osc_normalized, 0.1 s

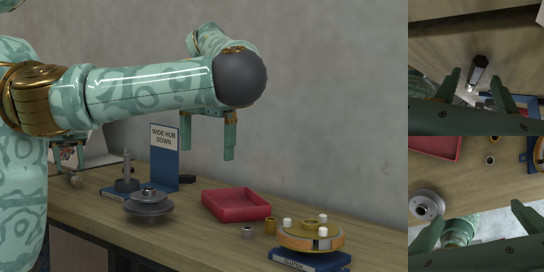R 424 -263 187, 0 0 -100, 0 -100 0, 110. L 481 314 33, -23 -57 -79, 92 -39 1, 50. Base. Camera -503 -1181 472, 69 69 -19, 71 -71 1

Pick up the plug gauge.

[0.000, 0.000, 0.000, 0.000, 0.000, 0.000, -1.00, -0.007, -0.020, -0.024, 0.000, 0.000, 0.000, 0.09, 0.000, 0.000, 0.000]
